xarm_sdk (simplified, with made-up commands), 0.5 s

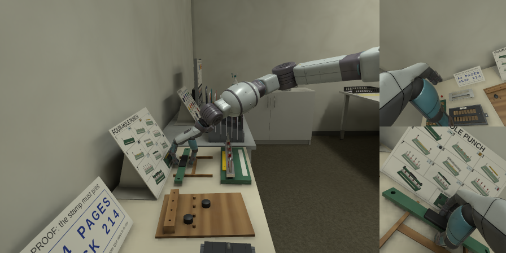R 830 -500 31, 8 -1 -100, 98 -16 8, 46, tips 21 25 153, 34 91 155, 9 91 154. L 725 149 589, 0 0 -100, -99 -12 0, 119, tips 22 14 152, 30 -130 154, 6 -130 154. Camera 868 541 479, -7 -96 -26, -100 8 -4
right.set_servo_cartesian([830.2, -500.3, 30.7, 175.5, -0.2, 81.0])
right.set_gripper_position(329)
right.move_thumb(21.4, 24.7, 153.1)
right.move_index(33.6, 90.8, 154.8)
right.move_middle(9.0, 91.4, 154.2)
left.set_servo_cartesian([724.7, 148.9, 589.4, 180.0, 0.1, -83.3])
left.set_gripper_position(850)
left.move_thumb(21.5, 13.6, 151.9)
left.move_index(29.9, -129.6, 153.6)
left.move_middle(5.8, -130.1, 154.5)

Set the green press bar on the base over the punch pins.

right.set_servo_cartesian([830.2, -500.3, 30.8, 175.5, -0.2, 81.0])
right.set_gripper_position(209)
right.move_thumb(21.6, 32.4, 153.1)
right.move_index(33.6, 79.9, 154.8)
right.move_middle(9.0, 82.1, 154.2)
left.set_servo_cartesian([724.8, 148.8, 589.4, 180.0, 0.1, -83.3])
